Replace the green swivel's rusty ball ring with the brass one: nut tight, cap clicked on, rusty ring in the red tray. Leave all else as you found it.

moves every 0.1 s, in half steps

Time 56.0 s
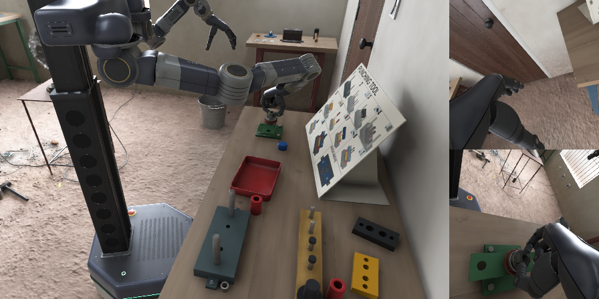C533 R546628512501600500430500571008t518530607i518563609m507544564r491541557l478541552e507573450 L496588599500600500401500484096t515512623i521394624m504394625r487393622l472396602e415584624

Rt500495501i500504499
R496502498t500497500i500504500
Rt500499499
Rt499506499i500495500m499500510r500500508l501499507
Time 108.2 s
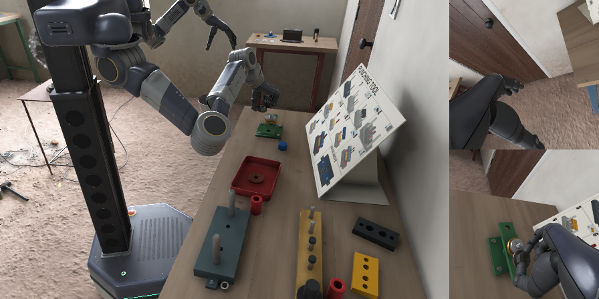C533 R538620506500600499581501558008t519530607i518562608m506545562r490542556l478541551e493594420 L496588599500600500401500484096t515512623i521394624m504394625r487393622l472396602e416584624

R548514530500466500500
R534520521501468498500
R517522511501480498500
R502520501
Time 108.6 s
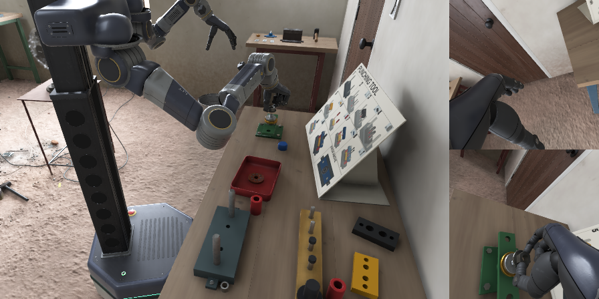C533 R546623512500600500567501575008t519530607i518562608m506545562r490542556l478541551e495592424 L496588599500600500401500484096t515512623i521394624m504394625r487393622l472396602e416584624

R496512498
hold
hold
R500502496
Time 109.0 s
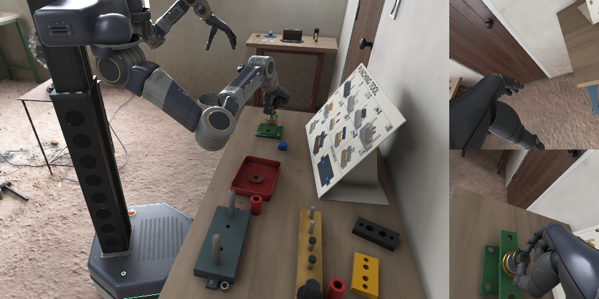C533 R546625512500600500567500575008t519530607i518562608m506545562r490542556l478541551e495593424 L496588599500600500401500484096t515512623i521394624m504394625r487393622l472396602e416584624

R500506496
R499508497
R499508497
R498508499
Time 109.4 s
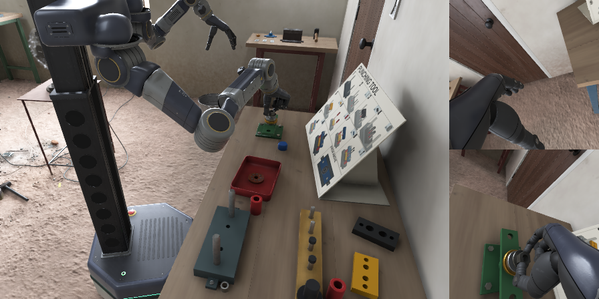C533 R546627511500600500567500575008t519530607i518562608m506545562r490542556l478541551e494594424 L496588599500600500401500484096t515512623i521394624m504394625r487393622l472396602e416584624

R498510499
hold
R499502497t500516491i504482489r500501499
hold
hold
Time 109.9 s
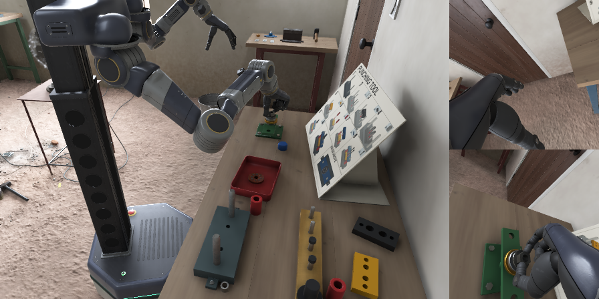C533 R546628511500600500567500575008t519530607i518562608m506545562r490543556l478541551e494595424 L496588599500600500401500484096t515512623i521394624m504394625r487393622l472396602e416584624

R499502497502522501500
R497502496500548500500e502504510
R497502496500572500500
R495502497500590500500
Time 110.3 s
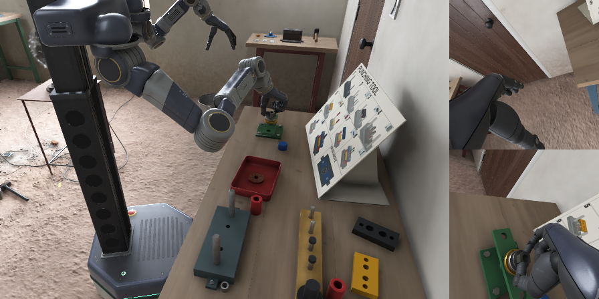C533 R546628511500600500591500542008t518530607i518562608m506545562r490543556l478541551e494596427 L496588599500600500401500484096t515512623i521394624m504394625r487393622l472396602e416584624

R495502497500598500500e517504566
R496502498500598500500
R496502498500598500500
R496502498500600500500e513490595
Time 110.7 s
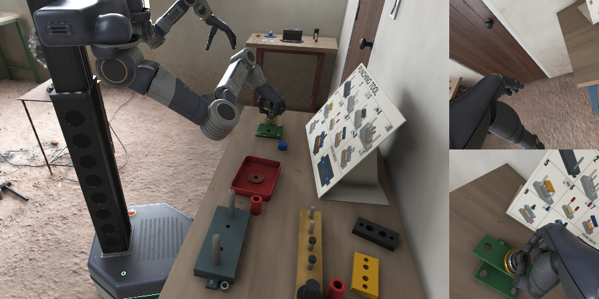C533 R546628511500600501595500470009t518530607i518562608m506545562r490543556l478541551e498597443 L496588599500600500401500484096t515512623i521394624m504394625r487393622l472396602e416584624

R496502500500600500500
R496502500500592500500
R496500500499556502500
R496500498499520502500
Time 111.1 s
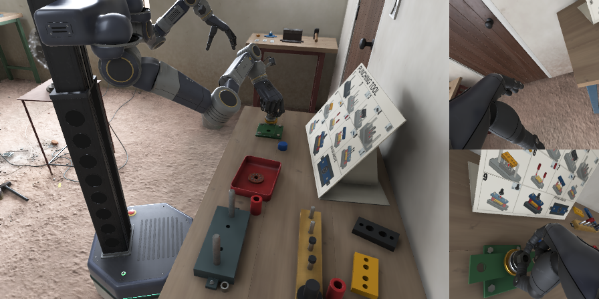C533 R545628511500600500567500426008t518530607i518562608m506545562r490543556l478541551e498594460 L496588599500600500401500484096t515512623i521394624m504394625r487393622l472396602e416584624

R496500498500504500500
hold
Rt500512494i503486492
Rt500504498i501495498
R498498499500492500500t500499500i500501500
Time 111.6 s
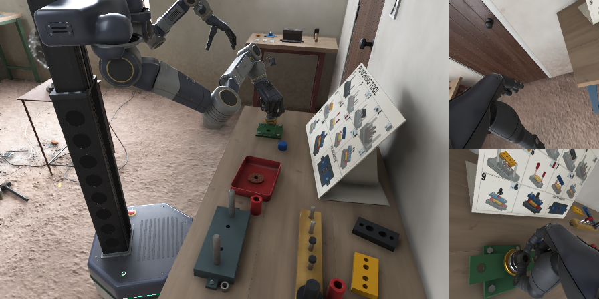C533 R545628511500600500567500425009t518530607i518562608m506545562r490543556l478541551e498594461 L496588599500600500401500484096t515512623i521394624m504394625r487393622l472396602e416584624

R500498500500456500500t500497500i500502500e504502459
R501498498500418500500t499496500i499503500
R500500496502402501500t499495500i499504499
R499500497502398501500i499506499m500499505r500498504l500500503e489510401
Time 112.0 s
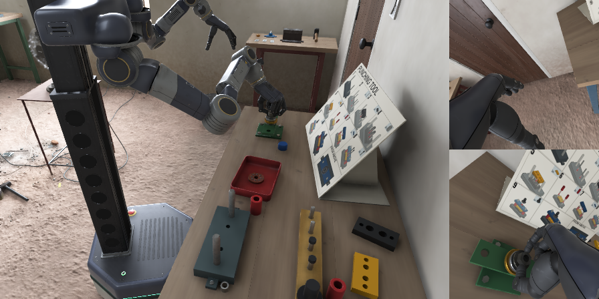C533 R546628511499600500595500468015t517526607i517566608m506545562r490543556l478541551e498596447 L496588599500600500401500484096t515512623i521394624m504394625r487393622l472396602e416584624

R501498498501398498500t500499500i500504499m500499506r500499503l500499503
R501498498501398498500i500501500m500501507r500498506l501498506
R501498498500398500500m500500506r500499504e484494428
R501498498502400501500i500499500m500499505l500500503
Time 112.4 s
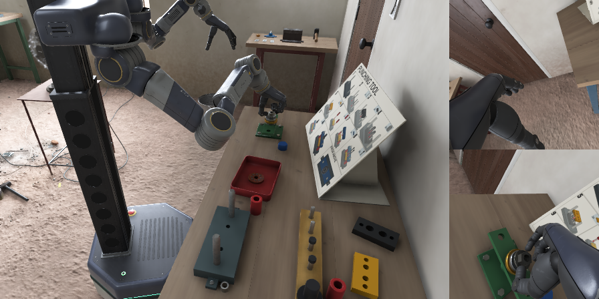C533 R546628511500600499590500544017t517525607i517570608m506544570r490540562l479539557e494596428 L496588599500600500401500484096t515512623i521394624m504394625r487393622l472396602e415584624

R501498498502402501500r500500502l500500502
R503498499502406501500m500500502r500500502
R502498501502408501500r500500502e517470502
R500498500502408501500r500500502l501500501
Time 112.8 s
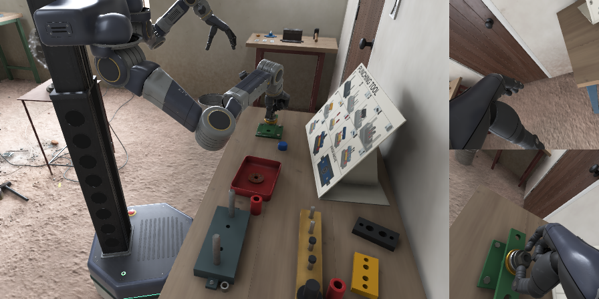C533 R546628512499600499538501593016t517525607i517569608m506544574r490540564l478539559e495592424 L496588598500600500401500484096t515512623i521394624m504394625r487393622l472396602e415584624

R500496500501404498500r500500502
R499498502501400498500
R497498501500398500500
R497498501500400500500e536442603
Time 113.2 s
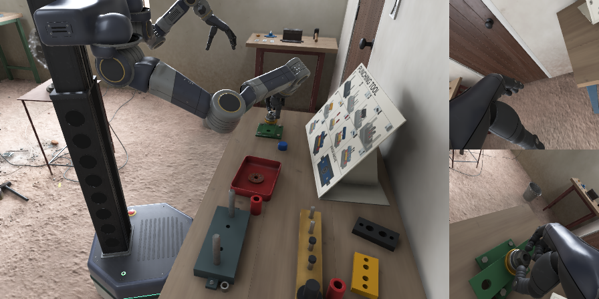C533 R546628512500600499465501594016t517525607i517569608m506544574r490540566l479539559e502585438 L496588598500600500401500484096t515512623i521394624m504394625r487393622l472396602e415584624

R497498501502424501500t500505500i501495500
R498498499502464501500
R497500496501494498500i500495500
R498500495499506497500t499498500i500495500
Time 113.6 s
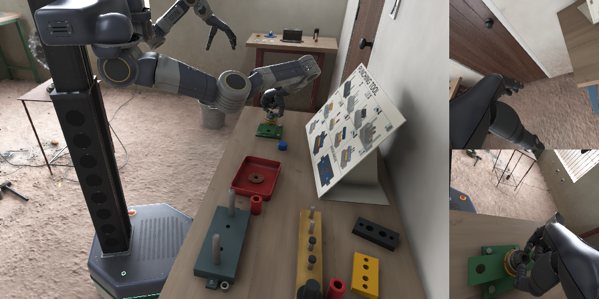C533 R546628513500600500435500576011t517528607i518564608m506544574r490540566l479539559e505579449 L496588599500600500401500484096t515512623i521394624m504394625r487393622l472396602e415584624

R497502496500528500500t500499499i500498499
R497502496500564500500t501507497i502492496m500500498r500500498l500500499
R501500494500590500500t502517492i503486491m500500497r500500497l500500497e473544406
R499500493500600500500t503521490i504481488m500500497r500500497
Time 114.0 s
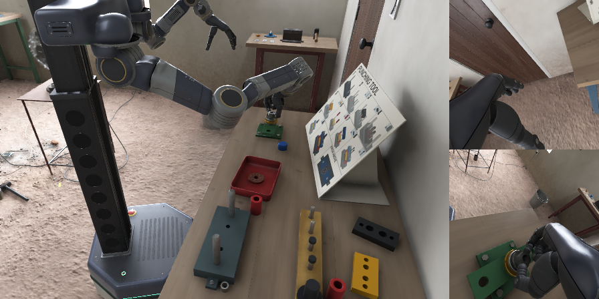C533 R546628512500600500472500596009t517529606i518563607m506544572r490540564l479539558e502586436 L496588599500600500401500484096t515512623i521394624m504394625r487393622l472396602e415584624

R497500494500600500500m500500497r500500497l501500497
R496500495500594500500t502522489i505478487m500500497r500500497
R495500497500590500500t501521489m500500497r500500497l501501498
R493500496500588500500m500500497r500500497l500500498
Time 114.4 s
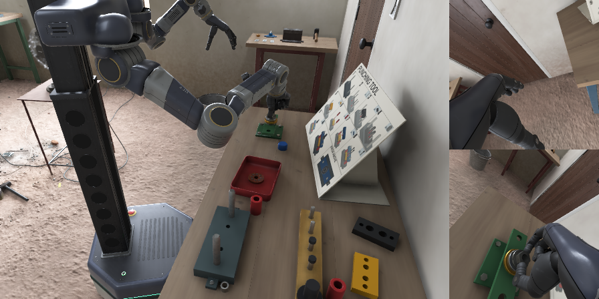C533 R547628511500600500543500590008t519530607i518562608m507544568r490540561l479540555e496591423 L496588598500600500401500484096t515512623i521394624m504394625r487393622l472396602e415584624

R493500496500588500500t500520489i504480487m500500497l500500498
R494502499500590500500t500519490i504480488m500500497r500501497l500500498
R494502499500594500500t501517491i504481489m500500497l500501498
R493502501500598500500t500517491i503482489
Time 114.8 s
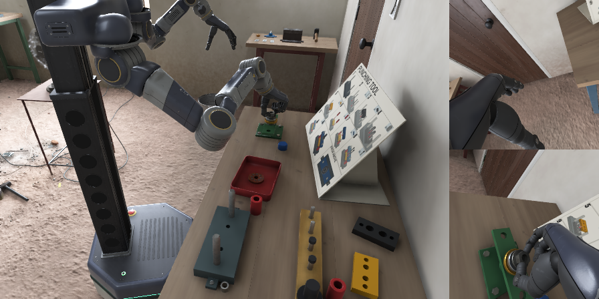C533 R546628511500600501591500542008t518530607i518563608m507544565r490541557l479540552e495594427 L496588598500600500401500484096t515512623i521394624m504394625r487393622l472396602e416584624

R495502502497600501500t500516491m500501498r500501499l500501499
R495502502497602501500l500501499e521496593
R495500502498602499500r499501499
R496500503500602500500t500516492i503483490r499501499
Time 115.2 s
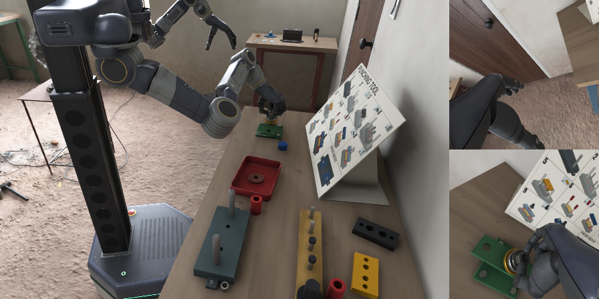C533 R546628511500600500595500468009t518530607i518562608m507545563r490542556l478542551e499595445 L496588598500600500401500484096t515512623i521394624m504394625r487393622l472396602e416584624

R496500503500600500500e505484602
R496500503497572501500
R497500501497530501500
hold
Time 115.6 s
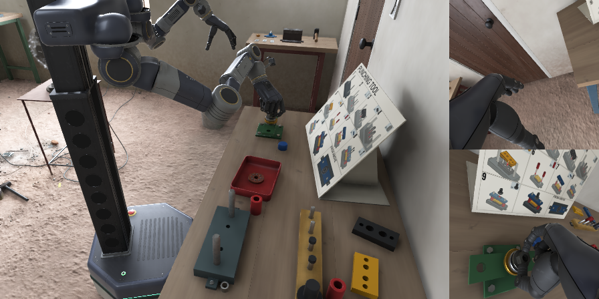C533 R545628511500600500567500425008t516530607i521562608m507545563r490542556l478542551e499593460 L496588599500600500401500484096t515512623i521394624m504394625r487393622l472396602e416584624

Rt503515492r500501500
Rt503513493i500484490
Rt501506497i500493496
R499498502t499500500i501500500r500499500
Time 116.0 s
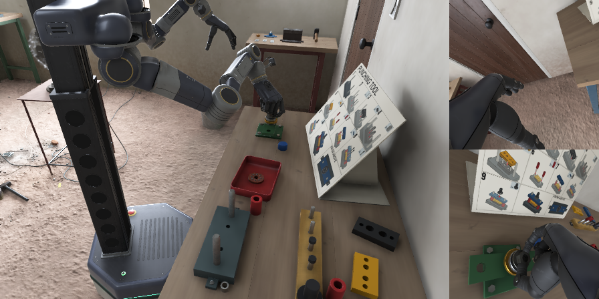C533 R545628511500600500567500426008t518530607i519562608m507545563r490543556l478542551e499593460 L496588598500600500401500484096t515512623i521394624m504394625r487393622l472396602e416584624

R500498500502470501500t498498500i501502500
R503498499502426501500t499496500i501503500
R502498496500402500500t500495501i501504500e498510406
R500498496500398500500t500495500i499505500m500499504r500499502l500499501
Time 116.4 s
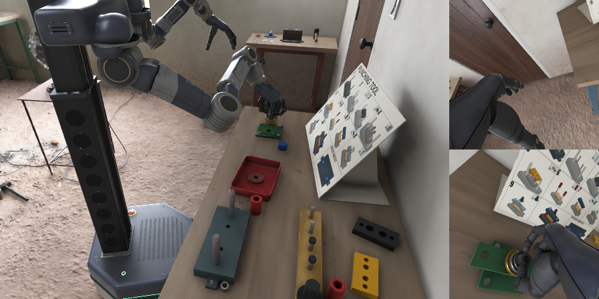C533 R546628511500600500593500463014t516527607i522566608m507545563r490542556l478542551e499594447 L496588599500600500401500484096t515512623i521394624m504394625r487393622l472396602e416584624

R497500496500398500500t501498500i498504500m500498507r500499506l501498505e487504405
R498500499500398500500i497502499m500498507r500499506l500499504
R501498498500398500500m500500506r500500503l500499503
R501498498502400501500i498499499m500501505r500500502l500500502e485488438
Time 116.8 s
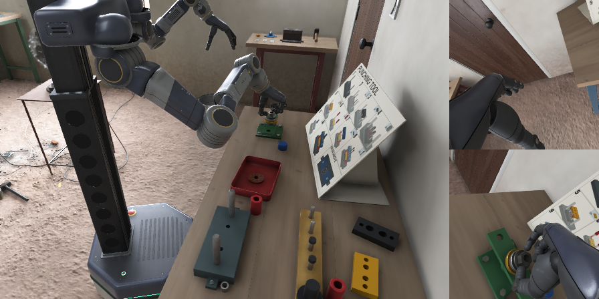C533 R546628511500600499592501539017t517524607i519570608m507543571r490541562l478540555e495595429 L496588599500600500401500484096t515512623i521394624m504394625r487393622l472396602e416584624

R501498498503404499500r500500502
R503498499503410499500l501500502
R503498499502412501500r500500502e511476497
R501498498500410500500r500500502l500500502
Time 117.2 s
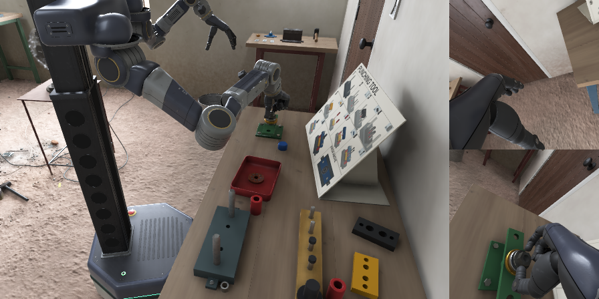C533 R546628512500600500545501589017t517524607i517569607m506544574r490541564l479540558e496591423 L496588598500600500401500484096t515512623i521394624m504394625r487393622l472396602e415584624

R500498500500410500500r500500502l500500502
R497498501502404501500
R497498501502400501500e537462576
R496498503501400498500
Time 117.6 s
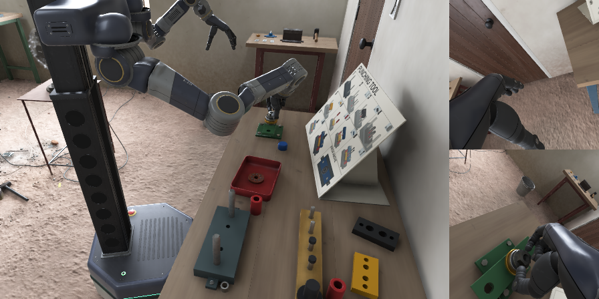C533 R546628512499600500475500597017t517525607i517569607m506544574r490541566l478540559e502585435 L496588598500600500401500484096t515512623i521394624m504394625r487393622l472396602e415584624

R497498501501404498500t500503499i500497500
R497500501500438500500t500505499i500496500
Ri500496501
R498500495500500500500t500499500i500496500
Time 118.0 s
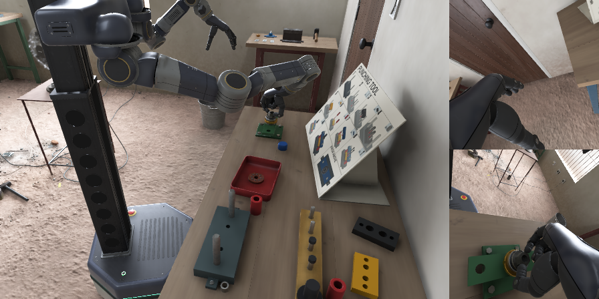C533 R546628513500600500434500575012t517528606i517565608m507544574r490541566l478540559e506578450 L496588599500600500401500484096t515512623i521394624m504394625r487393622l472396602e415584624

R498500495501512498500i501495500
R498502495501546498500t500500499i500498499
R500502496500582500500t501509497i502492496m500500498r500500498l501500498e479538407
R501500494500598500500t502517494i503486492m500500497r500500497
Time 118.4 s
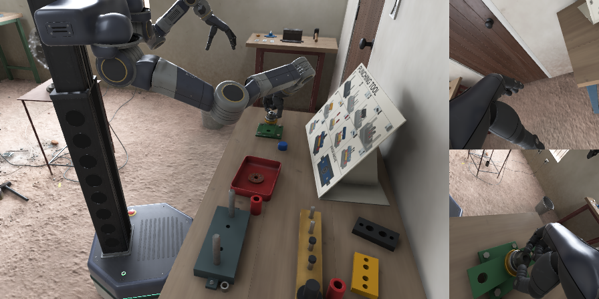C533 R546629512500600500454500589011t517527606i518563607m507544574r490541566l478540559e503583438 L496588599500600500401500484096t515512623i521394624m504394625r487393622l472396602e415584624

R499498493500602500500t503522490i504480488m500500497r500500497l501500497
R497500494502598501500i503480487m500500497r500500497
R496500495502592501500t503522488i504477486m500500497r500500497l500500498
R495500497500590500500m500500497r500500497l500500498
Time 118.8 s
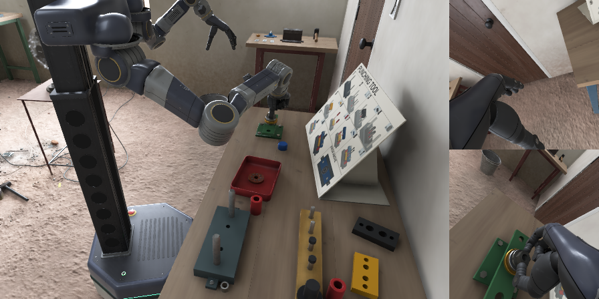C533 R547628512500600500534500594009t519530606i518563608m507544569r490540562l479540556e496589423 L496588599500600500401500484096t515512623i521394624m504394625r487393622l472396602e415584624

R495500497500590500500t501522488m500500497r500500497l500501498
R492500498500590500500t500521489i505479487m500500497l500501498
R491502500500592500500t499519489i504480487m500500497r500501497l500501498
R493502501500596500500t499517490i504481488m500500497l500501498
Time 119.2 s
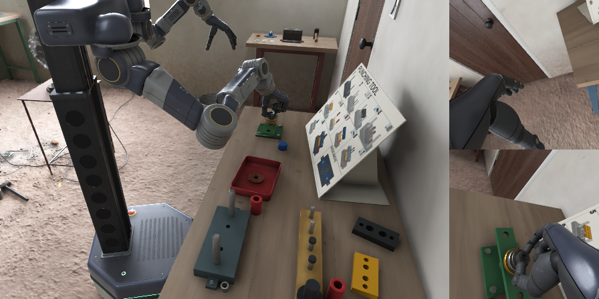C533 R546628511500600500586500551008t520530607i518563609m507544565r490541558l478541553e496592425 L496588598500600500401500484096t515512623i521394624m504394625r487393622l472396602e415584624

R493502501500600500500t499517491i504482489m500501498l500501498
R495502502500602500500t499516491m500501498r500501499
R495502502500604500500e519496596
R496500503498604499500t499516492i504483490r499501499
